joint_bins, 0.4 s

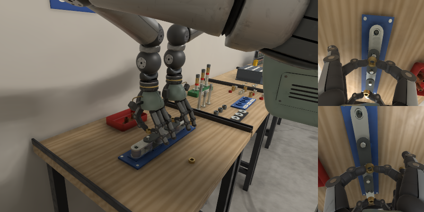R joints 100 16 -110 108 -70 8 1, 434 -39 81, -8 0 -100, -100 -1 8, 15, tips 0 -20 129, 23 78 145, 0 13 131, -23 80 144. L joints 102 25 -113 113 -69 7 -3, 441 94 81, -7 0 -100, 100 1 -7, 15, tips 0 19 129, 23 -84 143, 0 -13 131, -23 -81 144. Torso joints 768. Base. Camera 54 580 415, 55 -75 -36, -79 -61 6

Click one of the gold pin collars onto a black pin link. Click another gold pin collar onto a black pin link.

127 121 128 117 128 130 125 1 128 128 128 128 128 128 128 128 128 128 128 128 128 127 128 128 128 128 128 1 128 128 128 128 128 128 128 128 128 128 128 128 128 128 128 128
